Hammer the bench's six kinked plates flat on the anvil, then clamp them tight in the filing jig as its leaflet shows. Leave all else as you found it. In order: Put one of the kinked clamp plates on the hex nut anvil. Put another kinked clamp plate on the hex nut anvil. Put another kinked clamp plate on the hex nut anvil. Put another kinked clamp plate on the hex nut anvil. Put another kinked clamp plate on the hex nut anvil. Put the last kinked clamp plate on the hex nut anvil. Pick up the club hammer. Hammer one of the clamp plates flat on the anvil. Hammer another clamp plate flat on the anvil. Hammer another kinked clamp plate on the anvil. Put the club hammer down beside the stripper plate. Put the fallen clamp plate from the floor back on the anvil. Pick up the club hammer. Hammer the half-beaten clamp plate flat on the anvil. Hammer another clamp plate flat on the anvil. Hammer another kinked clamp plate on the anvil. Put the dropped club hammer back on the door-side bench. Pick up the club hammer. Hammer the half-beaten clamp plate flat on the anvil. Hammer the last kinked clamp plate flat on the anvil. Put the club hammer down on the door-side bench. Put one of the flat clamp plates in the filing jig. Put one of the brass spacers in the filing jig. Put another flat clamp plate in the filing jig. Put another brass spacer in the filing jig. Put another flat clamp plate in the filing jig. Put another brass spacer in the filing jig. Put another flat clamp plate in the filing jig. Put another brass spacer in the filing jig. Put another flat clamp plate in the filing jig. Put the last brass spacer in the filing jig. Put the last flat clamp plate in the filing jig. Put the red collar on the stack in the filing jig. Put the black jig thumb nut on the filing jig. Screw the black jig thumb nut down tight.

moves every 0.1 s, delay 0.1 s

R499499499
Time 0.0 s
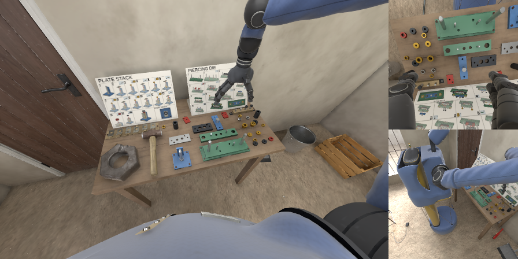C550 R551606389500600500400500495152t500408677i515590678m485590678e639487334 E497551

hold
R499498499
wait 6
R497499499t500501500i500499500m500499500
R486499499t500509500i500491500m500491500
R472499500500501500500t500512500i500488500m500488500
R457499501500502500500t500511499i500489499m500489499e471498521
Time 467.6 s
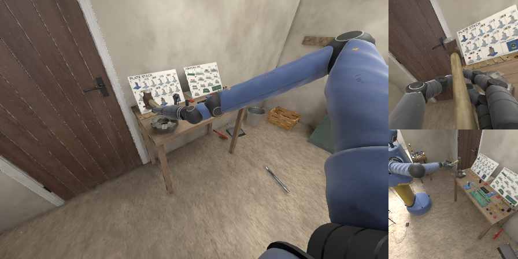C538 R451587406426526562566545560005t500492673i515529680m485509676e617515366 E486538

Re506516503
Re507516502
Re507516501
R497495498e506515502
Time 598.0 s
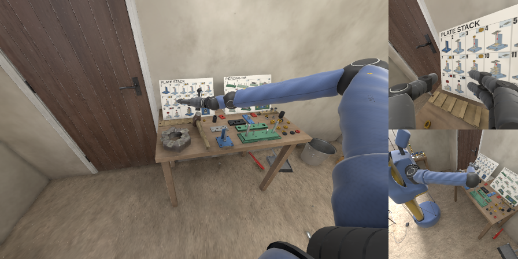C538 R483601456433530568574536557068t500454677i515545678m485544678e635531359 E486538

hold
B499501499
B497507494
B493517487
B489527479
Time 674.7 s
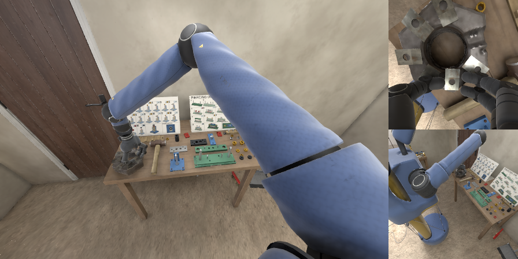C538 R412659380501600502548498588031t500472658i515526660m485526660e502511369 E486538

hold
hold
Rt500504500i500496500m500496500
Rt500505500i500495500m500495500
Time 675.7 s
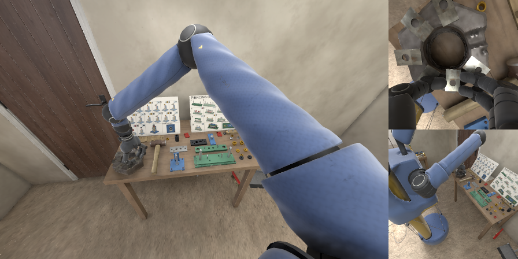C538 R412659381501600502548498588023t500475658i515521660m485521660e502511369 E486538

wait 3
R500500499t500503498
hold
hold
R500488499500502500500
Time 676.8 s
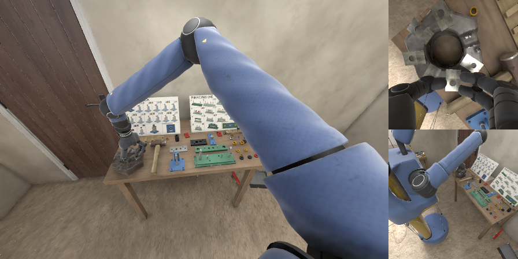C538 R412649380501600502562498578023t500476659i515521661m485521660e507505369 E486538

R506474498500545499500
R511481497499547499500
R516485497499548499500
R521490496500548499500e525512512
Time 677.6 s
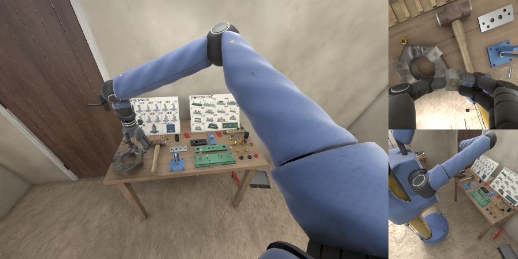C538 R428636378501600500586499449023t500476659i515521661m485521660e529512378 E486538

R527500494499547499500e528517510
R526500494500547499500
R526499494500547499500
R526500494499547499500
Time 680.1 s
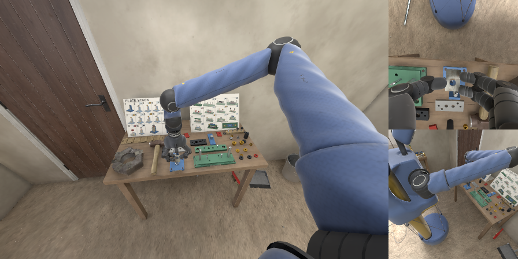C538 R476644369499600500401499487023t500476659i515521661m485521661e576519381 E486538

R495498511500501500500
R492497521
R491497523e498501501
R493497518e497498500
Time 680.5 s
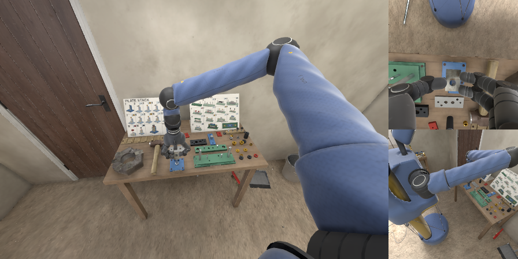C538 R474644376499600499401498488023t500476659i515521661m485521661e575519381 E486538

R496497510
hold
hold
hold
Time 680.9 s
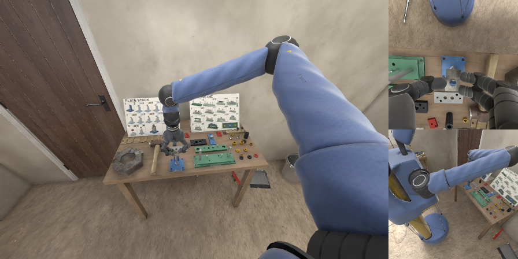C538 R473643379499600500401499488023t500476659i515521661m485521661e574518381 E486538

R499499499500500501500
hold
hold
hold
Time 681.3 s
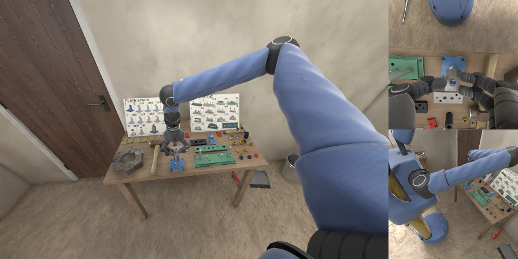C538 R473643379498600500401498488023t500476659i515521661m485521661e575518381 E486538

hold
R498501498
R498505498
R498509498500499500500
R499511499
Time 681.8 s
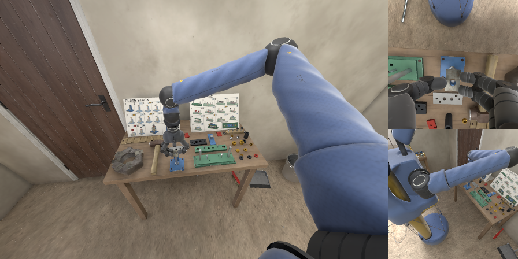C538 R472646379498600499401498487023t500476659i515521661m485521661e574520381 E486538

R499512499
R500513498
R500520498
R500528499e495517504
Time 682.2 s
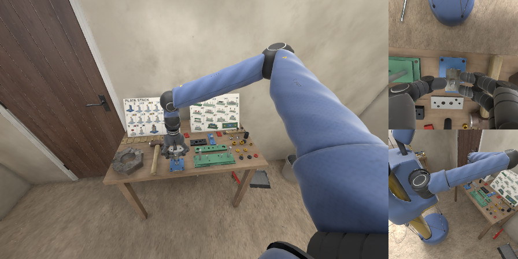C538 R472652379498600499401498487023t500476658i515521660m485521661e574525383 E486538

R499533499e494522505
R499530499501500500500e496523505
R500522499e498517503
R500513499
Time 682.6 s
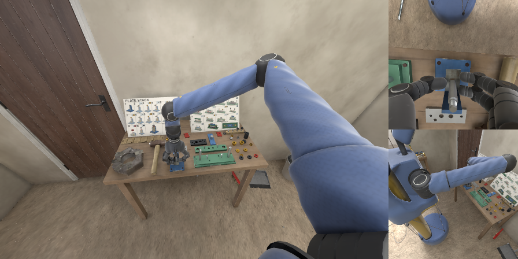C538 R473666379498600500401498487023t500476658i515521661m485521661e571532384 E486538

R500507499
R499504499
hold
hold
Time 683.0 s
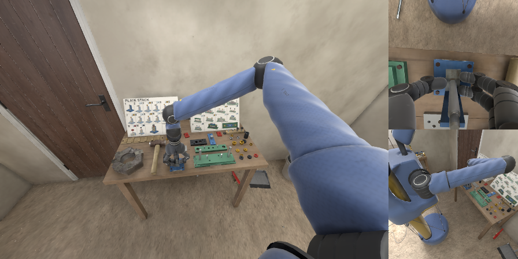C538 R472667379498600500401498487023t500476658i515521661m485521661e571534385 E486538

hold
Rt500502500i500498499m500498499
Rt500499500i500499500m500499500
Rt500498500i500502500m500502500
Rt500497500i500503500m500503500
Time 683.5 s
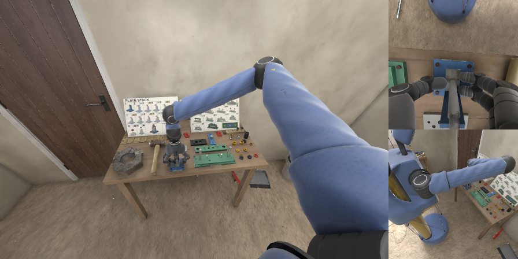C538 R472667379498600500401498487023t500475658i515521661m485521661e571534385 E486538

Rt500496500i500505500m500505500
Ri500506500m500505500
Ri500504500
hold
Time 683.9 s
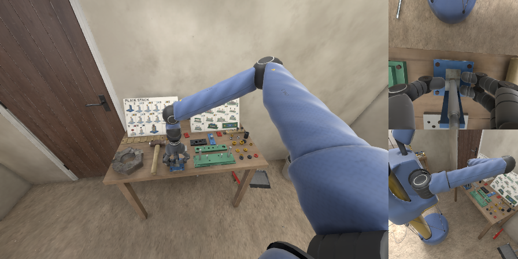C538 R472667379498600500401498487033t500471658i515527661m485527661e571534385 E486538

hold
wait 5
R500491499
R500476499
R499459499
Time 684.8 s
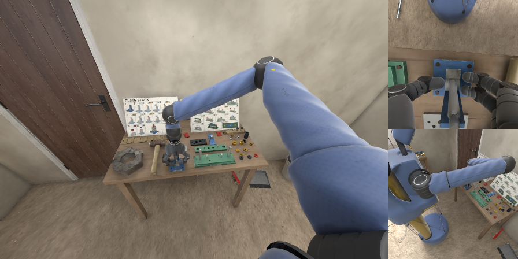C538 R473665379498600500401498487034t500471658i515528661m485527661e572531384 E486538

R499447498e508468493
R503442500e511463490
R510443503e518464488
R524457508499498499500e530475488
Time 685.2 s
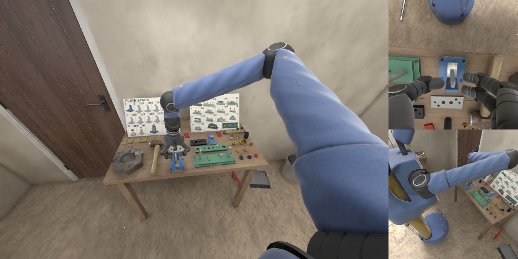C538 R474644379497600501401497487034t500471658i515528661m485527661e577517380 E486538

R541476515499495499500e543488488
R553494519499493499500e551498487
R556500520500492500500e552503485
R556499519500492500500e551502483
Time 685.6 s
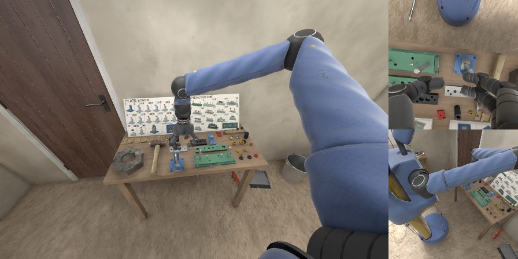C538 R494636387497600499402497478034t500471658i515528661m485527661e597514374 E486538

R555498518500491499500
R555499518500490499500
R556499519501490499500
R556499520501490499500e542505479
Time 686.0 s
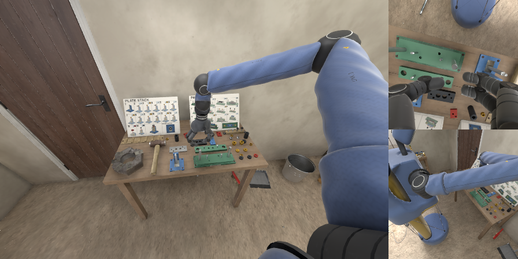C538 R514636394497600499406497466034t500471658i515528661m485527661e617516366 E486538

R556499520501489499500e539502478
R555499520500489499500e537504478
R555499519500489499500e536506478
R556500519500489499500e534507478
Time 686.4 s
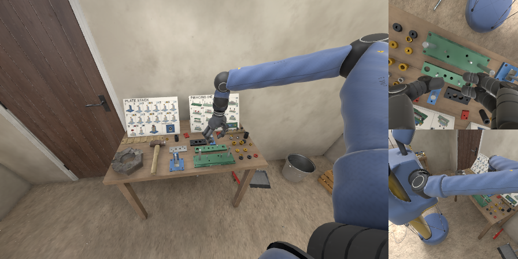C538 R538636402498600499412497452034t500471658i515528661m485527661e633517356 E486538

R555498519501489499500e530506479
R555498519501489499500e528506479
R554499519501489499500e524506481
R555499519501489499500e522507482
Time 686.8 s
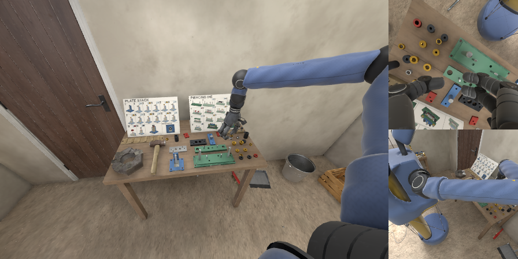C538 R561637411498600498421497438034t500471658i515528661m485527661e645519347 E486538

R556498519501490499500e520507483
R556498519501491499500e518507484
R555499519501492499500e515508487
R555499519501492499500e512506489
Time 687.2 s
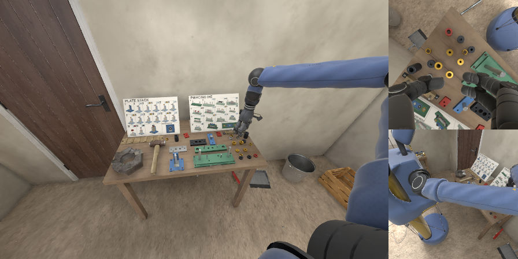C538 R585637419498600498431497427034t500471658i515528661m485527661e654522340 E486538

R555500519501493499500
R547509517501495499500
R530526511501497498500
R515538505
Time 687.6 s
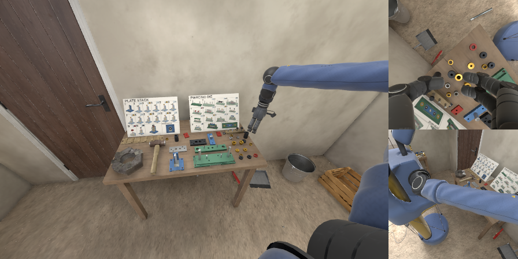C538 R605640427498600498438497421034t500471658i515528661m485527661e657525337 E486538

R505539501
R500531499e500522506
R498523498501500500500
R499514498
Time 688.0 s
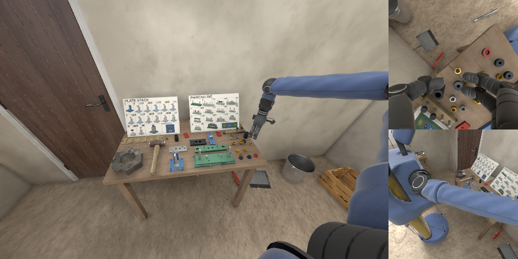C538 R608655428499600498439498421034t500471658i515528661m485527661e657533339 E486538

R499505499
hold
hold
hold
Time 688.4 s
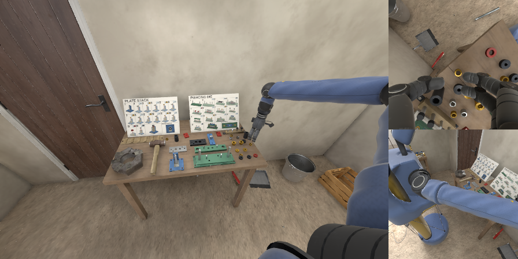C538 R608658428499600499439498421034t500471658i515528661m485527661e657534339 E486538

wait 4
R498497499
hold
R499498499
hold
R499500498t500504500i500496499m500496499
R497505494i500498499m500498499
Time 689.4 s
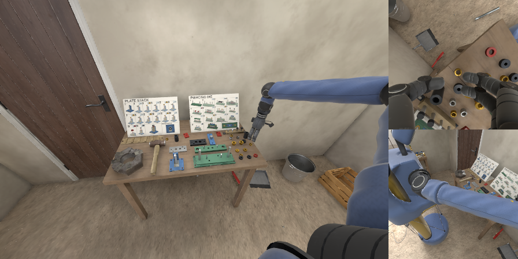C538 R608658428499600499439498421034t500471658i515528661m485527661e657534339 E486538

R494512491i500496499m500497499
R494518491i500499500m500499500
R495520494t500502499i500498499m500498499e499515504
R498520496t500499500i500499500m500499500e500519503
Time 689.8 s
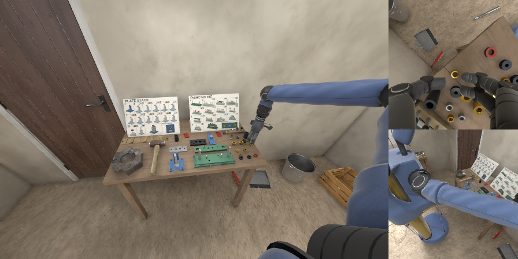C538 R606664425499600498439498421027t500475658i515524660m485524660e657537340 E486538

R499519498t500501499i500498499m500498499e499519504
R500516499t500499500i500500501m500500501e498512504
R499510499t500500501
R499504499
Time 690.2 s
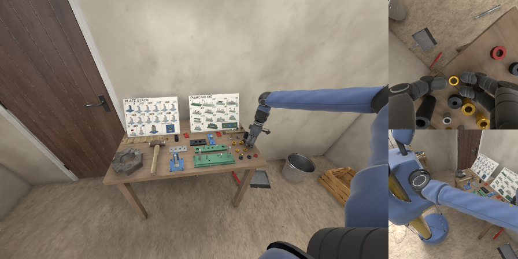C538 R606673425499600498439498421026t500475658i515523660m485523660e657542341 E486538

R499500498
hold
hold
Rt500504500i500496500m500496500
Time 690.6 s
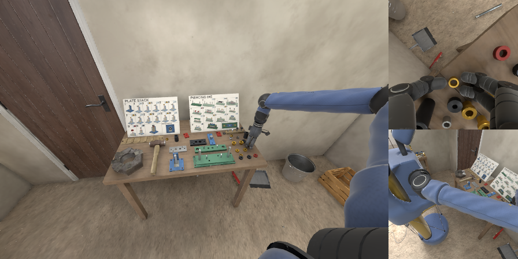C538 R606673425499600499439498421026t500475659i515524660m485524660e657542341 E486538

Rt500505500i500495500m500495500
Ri500495500m500495500
Rt500503500i500495500m500495500
Rt500503500i500495500m500495500
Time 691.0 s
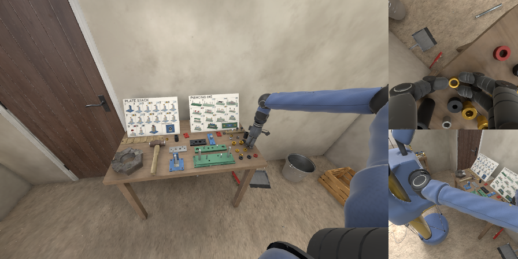C538 R606673425499600499439498421016t500480659i515519660m485518660e657542341 E486538

Ri500495500m500495500
Rt500503500i500495500m500495500
Rt500500499i500499499m500499499
Rt500501498i500499498m500499498
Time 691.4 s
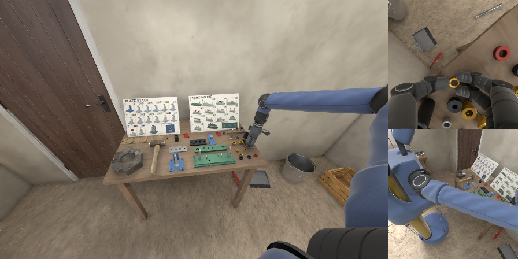C538 R606673425499600499439498421011t500481659i515515661m485515661e657542341 E486538

Rt500503498i500497498m500498498
Ri500497498
Rt500505498i500496499m500496499
hold
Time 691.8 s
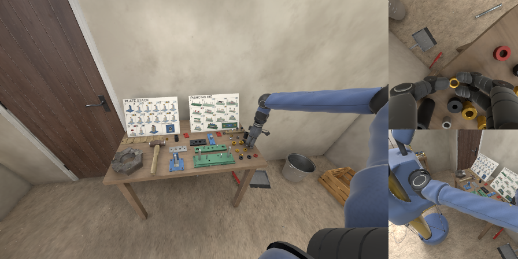C538 R606673425499600499439498421010t500482658i515515660m485515660e657542341 E486538

hold
Ri500496498
Rm500496498
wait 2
R499483499
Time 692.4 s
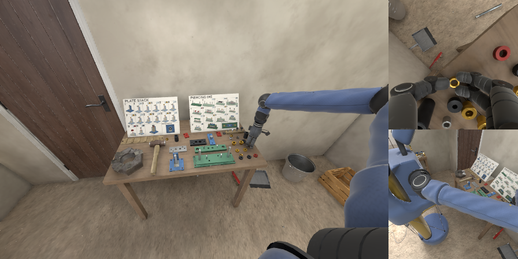C538 R606673425499600499439498421010t500482658i515515660m485514660e657542341 E486538

R499465499
R499449499
R500442498e503481493
R499438499
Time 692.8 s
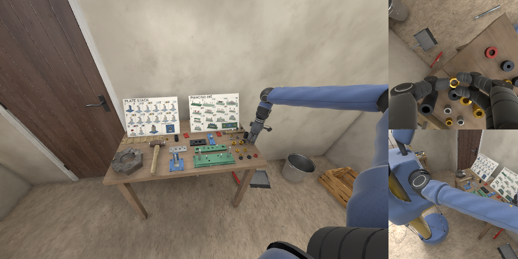C538 R606656425499600499439499421010t500482658i515514660m485514660e660537336 E486538

R496439499
R482453493499501500500
R464469487499502500500e490486508
R450486483499503499500
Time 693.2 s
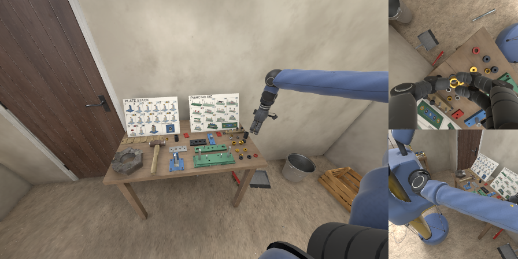C538 R601637423498600500438499422009t500482658i515514660m485514660e660530336 E486538

R443494482499503500500e481486518
R442500480499504500500e479485519
R442499479499504500500e478486519
R442499478499505501500e478494520
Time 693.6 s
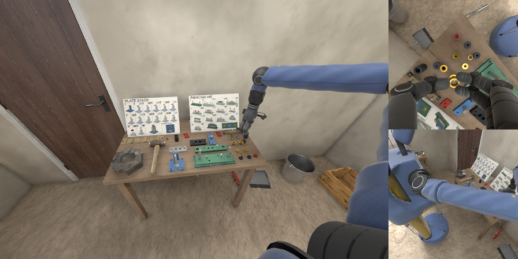C538 R576636415500600499433499425009t500482658i515514660m485514660e651523343 E486538

R442499479499505501500e477495521
R442500480500505501500e475497522
R441500480500505501500e472497523
R441499479500506501500e470497523
